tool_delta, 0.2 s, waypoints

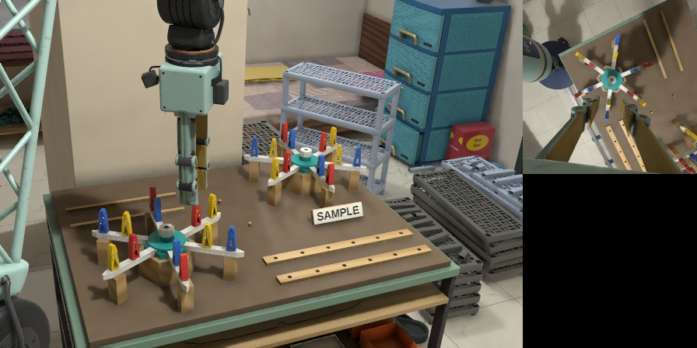R -100 549 1039, 1 100 1, 18 -1 98, 53. Base. Camera 1538, 2 45 89, 100 -5 0

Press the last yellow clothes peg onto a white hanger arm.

R548501473501501500538 B500500500
